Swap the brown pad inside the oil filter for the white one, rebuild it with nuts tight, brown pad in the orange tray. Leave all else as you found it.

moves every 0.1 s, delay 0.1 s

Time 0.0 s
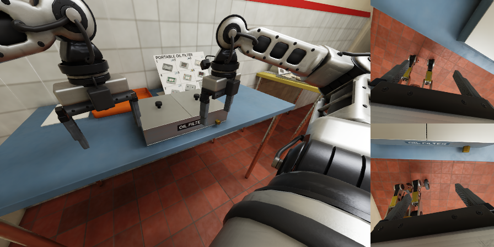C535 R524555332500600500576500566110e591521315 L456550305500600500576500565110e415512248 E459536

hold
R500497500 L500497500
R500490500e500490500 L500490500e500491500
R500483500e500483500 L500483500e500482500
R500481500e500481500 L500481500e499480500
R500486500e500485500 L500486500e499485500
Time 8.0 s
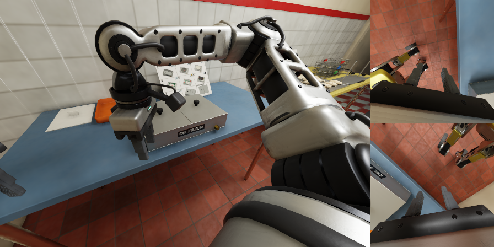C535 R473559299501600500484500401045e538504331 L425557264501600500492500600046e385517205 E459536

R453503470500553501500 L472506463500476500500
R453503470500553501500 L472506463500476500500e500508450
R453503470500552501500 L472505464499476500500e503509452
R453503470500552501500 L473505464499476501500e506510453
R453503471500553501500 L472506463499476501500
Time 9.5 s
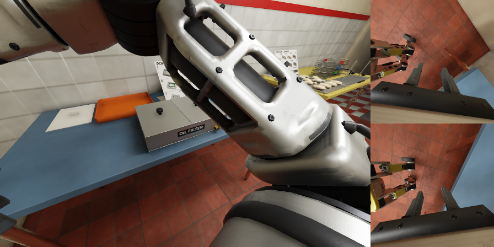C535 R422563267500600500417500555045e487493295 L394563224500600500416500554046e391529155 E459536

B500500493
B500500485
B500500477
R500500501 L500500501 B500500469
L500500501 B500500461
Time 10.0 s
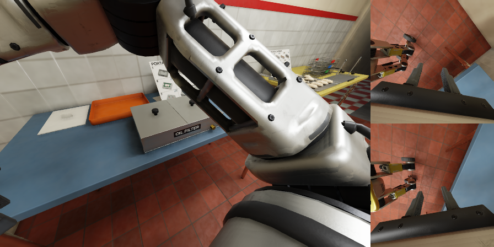C535 R422563267500600500416500555045e487493295 L394563224500600500416500555046e391529155 E459536

B500500453
B500500447
R501500501 L500500501 B500500441
B500500435
B500500430
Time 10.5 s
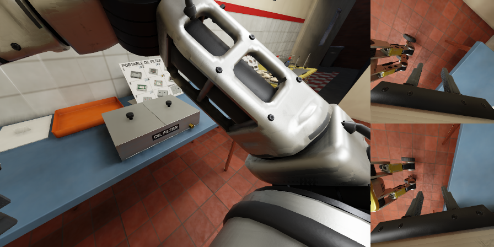C535 R423563267500600500416500555045e487493296 L394563224500600500416500555046e390529155 E459536

B500500427
B500500424
B500500421
B500500419
B500500419
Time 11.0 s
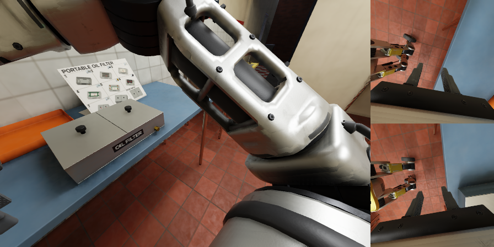C535 R423563267500600500416500555045e487493296 L394563224500600500416500555046e390529155 E459536

L501500500 B500500419
B500500420
B500500422
B500500425
B500500429
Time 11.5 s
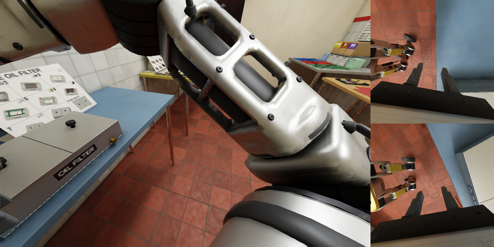C535 R423563267500600500416500555045e487493296 L394563224500600500416500555046e390529155 E459536

B500500434
B500500439
B500500444
B500500450
B500500457
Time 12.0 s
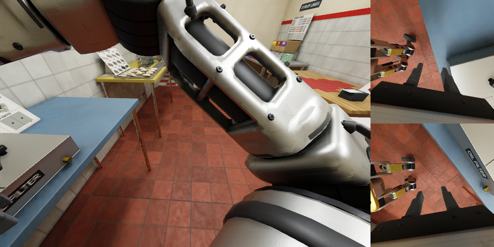C535 R423563267500600500416500555045e487493296 L394563224500600500416500555046e390529155 E459536

B500500465
R499500499 L500500499 B500500473
B500500481
B500500489
R500500499 L499500499 B501500496
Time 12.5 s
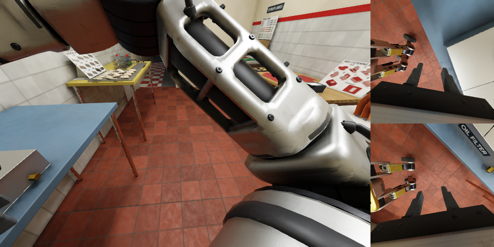C535 R422563267500600500416500555045e487493296 L394563224500600500416500555046e390529155 E459536

B507500500
B516500501
B525500500
B534500500
B542500500
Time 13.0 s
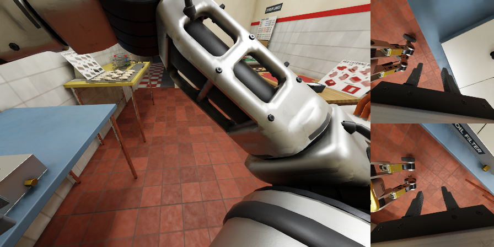C535 R422563267500600500416500555045e487493296 L394563224500600500416500555046e390529155 E459536

B549500500
B555500500
B560500500
B564500500
B566500500
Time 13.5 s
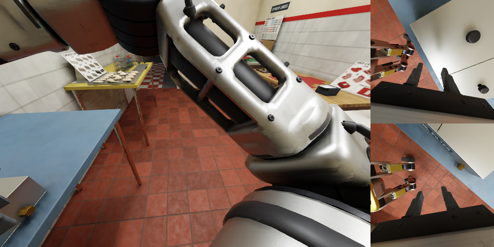C535 R422563267500600500416500555045e487493296 L394563224500600500416500555046e391529155 E459536

B567500500
B568500500
B567500501
B564500501
B560500500
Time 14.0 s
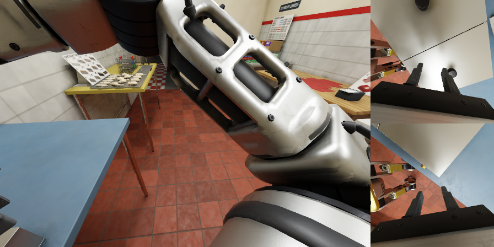C535 R422563267500600500416500555045e487493295 L394563224500600500416500555046e391529154 E459536

B555500500
B549500500
B542500500
B535500500
B526500500
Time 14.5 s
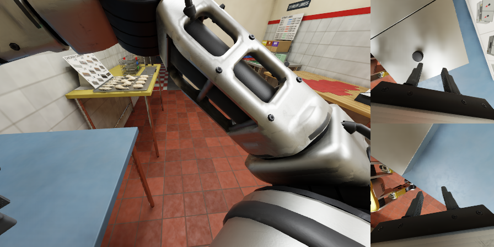C535 R422563267500600500417500555045e487493295 L394563224500600500416500555046e391529154 E459536

B517500500
B508500500
B502500504
B500500514
B500500527
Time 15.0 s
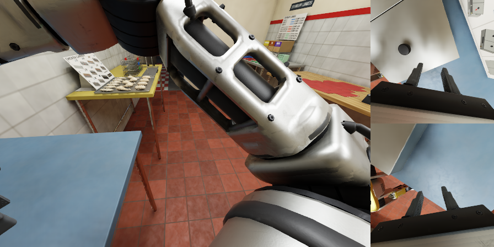C535 R422563267500600500416500555045e487493295 L394563224500600500416500555046e391529154 E459536

L500500499 B500500539
B500500549
R500500499 B501500558
B501500566
B500500571
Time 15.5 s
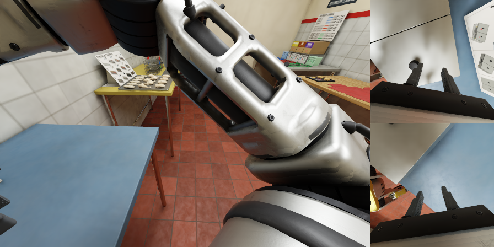C535 R422563267500600500416500555045e487493295 L394563223500600500416500555046e391529154 E459536

R500500499 L500500499 B500500574
B500500575
B500500574
B500500570
B500500565
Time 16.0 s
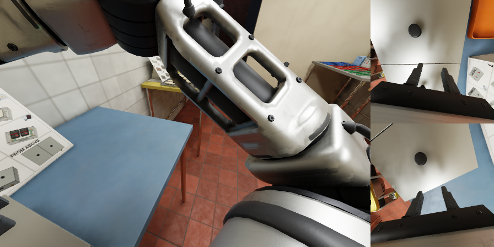C535 R422563266500600500416500555045e487493295 L394563223500600500416500555046e391529154 E459536

B500500557
B500500548
R500500501 B500500537
L500500501 B500500525
B500500513
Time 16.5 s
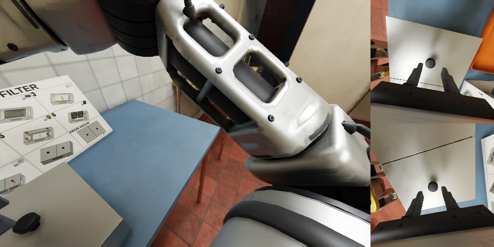C535 R422563266500600500416500555045e487493295 L394563223500600500416500555046e391529154 E459536

R501500501 L500500502
hold
hold
hold
hold
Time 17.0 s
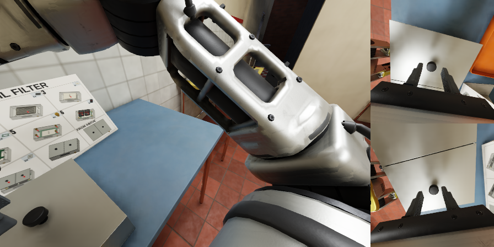C535 R423563267500600500416500555045e487493295 L394563224500600500416500555046e391529155 E459536

E509500
E531500
E563500
E596500
E622500
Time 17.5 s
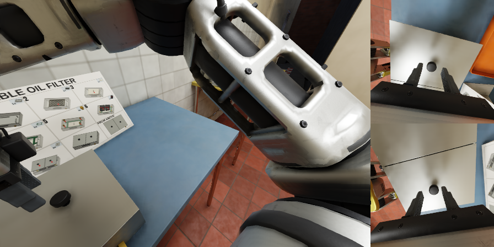C535 R430563279500600500427500568045e499493297 L396563241500600500426500568046e381529173 E468536

E636500
E637500
E625500
E601500
E567500
